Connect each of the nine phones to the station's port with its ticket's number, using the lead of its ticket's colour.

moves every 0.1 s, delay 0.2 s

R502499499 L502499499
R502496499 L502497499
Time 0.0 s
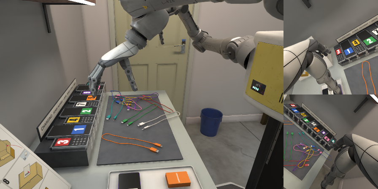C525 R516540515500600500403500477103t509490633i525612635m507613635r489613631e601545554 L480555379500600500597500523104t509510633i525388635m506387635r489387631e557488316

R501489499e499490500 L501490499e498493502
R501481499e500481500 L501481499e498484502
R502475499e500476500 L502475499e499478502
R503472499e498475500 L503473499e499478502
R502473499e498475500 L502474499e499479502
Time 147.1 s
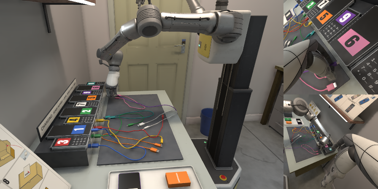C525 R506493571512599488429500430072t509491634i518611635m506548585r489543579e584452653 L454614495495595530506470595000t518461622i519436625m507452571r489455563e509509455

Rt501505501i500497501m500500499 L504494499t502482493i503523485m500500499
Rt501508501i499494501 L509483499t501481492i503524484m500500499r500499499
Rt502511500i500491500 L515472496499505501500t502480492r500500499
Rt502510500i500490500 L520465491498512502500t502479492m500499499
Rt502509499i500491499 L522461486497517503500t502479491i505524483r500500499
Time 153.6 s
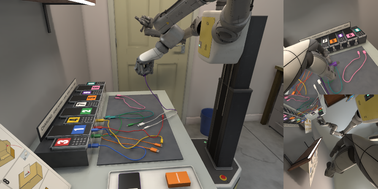C525 R491513600431460440554527420007t517534622i519568624m507547580r489544571e591551679 L504571461494596525597500526000t518461622i519437624m507451568r489454561e570475392

R472531426506485509500e431529450 Lt499481493
R477529419507483506500e432519446 Lt498481493
R482529412508482504500e435511442 Lt498481493
R489530408510482504500e440504440 Lt498481493
R497531406512482504500e446498439 Lt498481493
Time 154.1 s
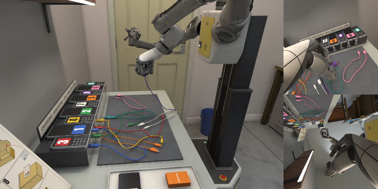C525 R478531562461454420564549440007t517534622i519568624m507547580r489544571e557571654 L504571460494596525597500526000t518461622i519437624m507451568r489454561e570475391

R505532409512483505500 Lt498481493
R512532413513483506500 Lt498481493
R518531421513484507500 Lt498481493
R521530430513485507500 Lt498481493
R523528439513486507500 L502499501500501500500t498481493
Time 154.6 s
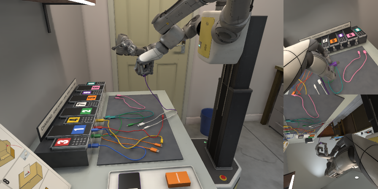C525 R481549513495469405572565475007t517534622i519568624m507547580r489544571e530571622 L504571460494596526597500526000t518461622i519437624m507451568r489454561e570475391

R523525449512488508500 Lt498481493
R522523457510489508500 Lt498481493
R519519467509490506500 L501499502t498481493
R517515475508492505500 Lt498481493
R514512481507494505500 Lt498481493
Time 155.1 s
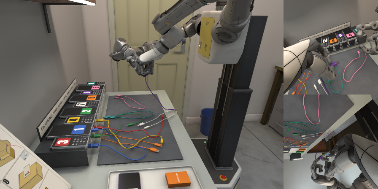C525 R494564483522490403564576506007t517534622i519568624m507547580r489544571e520564599 L504571460494596526597500525000t518461622i519437624m507451568r489454561e570475391

R510509488505496503500 Lt498481493
R506504494503497502500 Lt498481493
R503501498 Lt498481493
Lt498481493
Lt498481493
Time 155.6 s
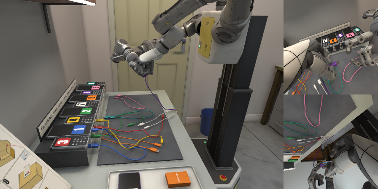C525 R499570475531500405558579519007t517534622i519568624m507547580r489544571e517560589 L504571460494596526597500525000t518461622i519437624m507451568r489454561e570475391

Lt498481493
Lt498481493
Lt497481493i506526479
R501499502 Lt497481493
R500499503 Lt497481493
Lt498481493
Lt498481493
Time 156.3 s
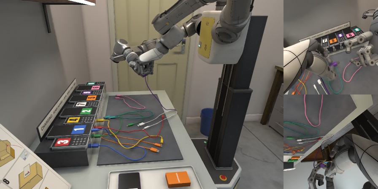C525 R499570475531500405558579519007t517534622i519568624m507547580r489544571e517560589 L504571460494596526597500525001t518461622i519437624m507451568r489454561e570475391

Lt498481493
Lt497481493
R502499499 Lt497481493
R503499496500501501500 Lt497481493
R505499492 Lt497481493
R507498486500501502500 Lt497481493
R508499483500502503500e501501486 Lt497481493
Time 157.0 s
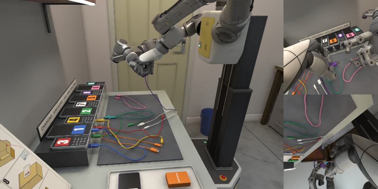C525 R499570475530500405558579519007t517534622i519568624m507547580r489544571e517560588 L504571460494596526597500525001t518461622i519437624m507451568r489454561e570475391

R508499481500502503500e501501486 Lt497481493
R508499484500502503500e500500487 Lt497481493
R506498489 Lt497481493
R504498494 Lt497481493
Lt497481493
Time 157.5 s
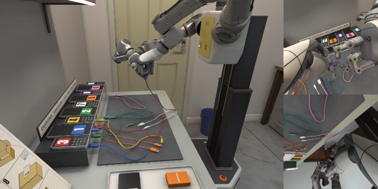C525 R502570465528502404555582517007t517534622i519568624m507547580r489544571e517560583 L504571460494596526597500525001t518461622i519437624m507451568r489454561e570475391

Lt497481493
Lt497481493
Lt497481493
Rt500502500i500497500 Lt497481493
Rt501504500i500495500 Lt497481493
Ri500495500 Lt497481493
Rt501504500i501495500 Lt497481493
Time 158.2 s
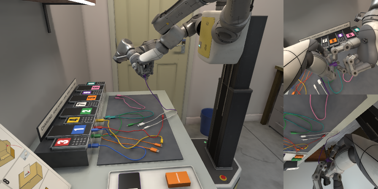C525 R503570464527502404555582517007t517534622i519568624m507547580r489544571e517560582 L504571460494596526597500525001t518461622i519437624m507451568r489454561e570475391

Rt501504500i501495500 Lt497481493
Rt501504501i501494500 Lt497481493
Rt500501500i499500499 Lt497481493
Rt500507497i501492495m500500499r500500499 Lt497481493
R502499500t501516493i503483490m500500497r500500497 Lt497481493
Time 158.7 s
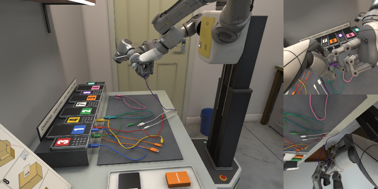C525 R503570464527502404555582517000t518540623i519562625m507547580r489544571e517560582 L504571460494596526597500525001t518461622i519437624m507451568r489454561e570475391

Rt502523489i505477485m500500496 Lt497481493i506526479
Rt502522490i504478486r500500497 Lt497481493
Rt502522489i504478486m500500497r500500497 Lt497481493
Rt502522489m500500497r500500497 Lt497481493
Rt502522489m500500497r500500497 Lt497481493
Rt502523489m500500497r500501497 Lt497481493
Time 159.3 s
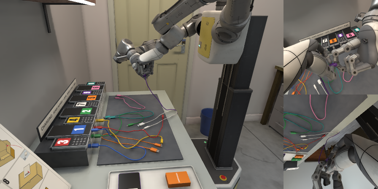C525 R503570464527502404555582517000t518541622i520560623m507547575r489544567e517560582 L504571460494596526597500525001t518461622i519437624m507451568r489454561e570475391

Rt503523489m500500497r500501497 Lt497481493
Rt502523489m500500497r500501497 Lt497481493
Rt502523489m500501497 Lt497481493
Rt502523489r500501498 Lt497481493
Rt502523489m500501498 Lt497481493
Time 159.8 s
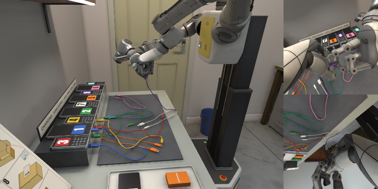C525 R503570464527502404555582517000t518541622i519560623m507547570r489545562e517560582 L504571460494596526597499525001t518461622i519437624m507451568r489454561e570475391

Rt502523489m500501499r500501499 Lt497481493
Rt502523489 Lt497489497i503516490
Rt502523489 Lt500499500i500502499
R501499501t502523489 Lt500501500i500499500
Rt502523489
Rt502523489 Lt500501500i500499500
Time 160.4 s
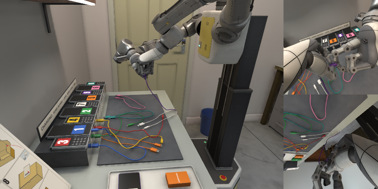C525 R503570464527502404555582517000t518541622i519560623m507549568r489546560e517560582 L504571460494596526597499525002t518462623i519437624m507451568r489454561e570475391

Rt502523489 Lt500501500i500499500
Rt502523489 Lt499505500i499495500
Rt502523489 Lt498508500i499494500m500501505r500502505
Rt502523489 Lm500501506r500503507
Rt502523489 Lt500503500m500500506r500503507
Rt502523489i505478487 Lm500500506r500501505
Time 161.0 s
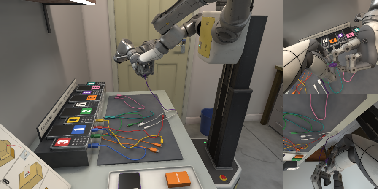C525 R503570464527502404555582517000t518541622i519560623m507549568r489546560e517560582 L504571460494596526597500525009t517467622i518432624m507452569r489454562e570475391

Rt502523489 Lm500501506r500500504
Rt502523489
Rt502523488
R501499501501500503500t502523488 Lm500500501
R501498502501500508500t502523488
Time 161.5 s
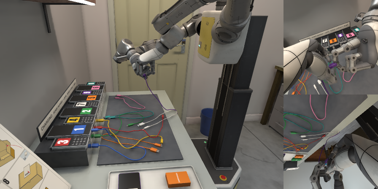C525 R503570464527502404555582517000t518541622i519560624m507549568r489546560e517560582 L504571460494596526597500525013t516470622i518429624m507453579r489457571e570475391

R502497502501500515500t502523488
R502497501501500523500t502523488
R502497501501500528500t502523488
R502497502501499530500t502523488
R502497502501499527500t502523488
